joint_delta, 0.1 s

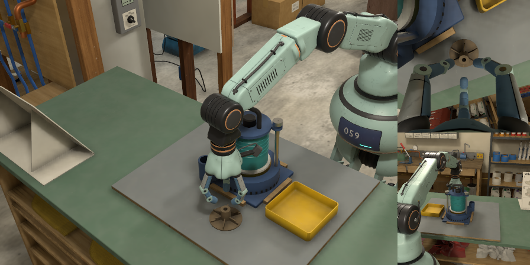R joints 7 55 51 1 68 -40, 659 -83 957, 0 0 -100, 84 54 0, 42, tips 0 -29 147, 26 14 147, -25 15 146. Torso joints 302. Camera 1331 507 1802, -58 -57 -58, -67 74 -6

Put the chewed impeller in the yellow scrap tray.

R500505506500487502499i500500500m500500500
